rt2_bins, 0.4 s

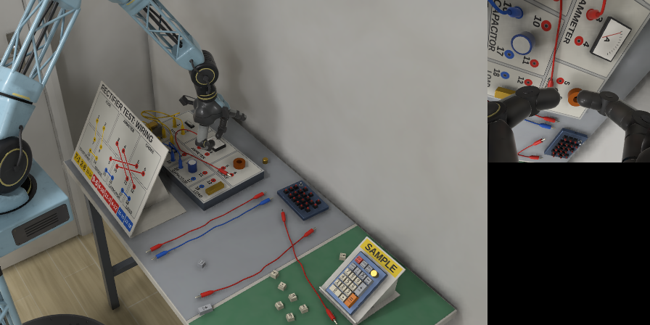R 717 12 126, 11 -3 -99, 94 34 9, 20, tips 0 -23 158, 30 125 157, 0 20 160, -30 124 157. Base. Camera -204 -1207 1358, 49 58 -65, 76 -64 1

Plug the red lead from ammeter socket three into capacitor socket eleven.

0 121 104 119 84 102 108 223 128 128 128 128 128 128 128 128 128 128 128 128 128 128 128
